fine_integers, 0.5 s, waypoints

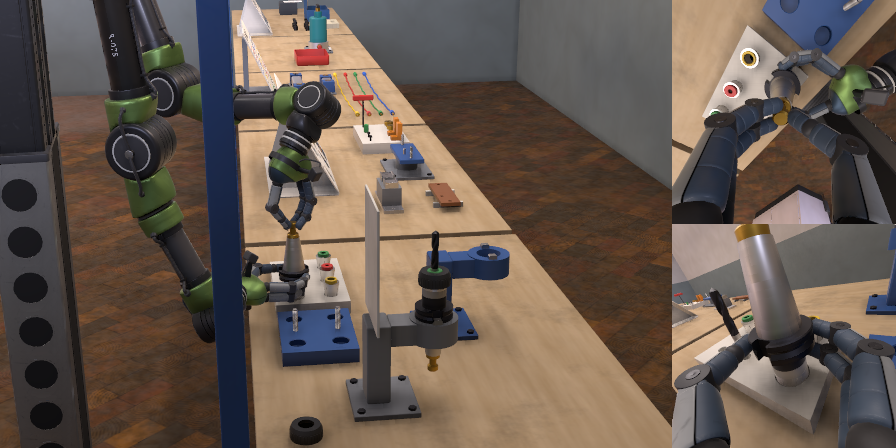R 386 -106 874, 87 49 -4, 48 -86 -14, 51, tips 0 -38 145, 12 34 146, -12 26 145. L 389 -105 989, 0 0 -100, -88 -48 -1, 6, tips 0 12 143, 12 -10 145, -12 -13 145. Base. Camera 152 -1965 1640, 16 93 -33, 98 -18 -1
38640,-10559,87402,-19508,-3709,-18144,5086,0,-3818,14520,1152,3394,14594,-1152,2562,14547,38855,-10521,98921,-26941,16054,-26,592,0,1181,14289,1152,-961,14539,-1152,-1280,14530,0,0,0

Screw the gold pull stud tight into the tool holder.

38699,-10493,87385,-19505,-3664,-18125,3649,0,-625,13708,1151,561,13740,-1151,246,13695,38855,-10534,99015,-26740,16395,23,989,0,1440,14345,1152,-1238,14553,-1151,-1527,14580,-12,18,1
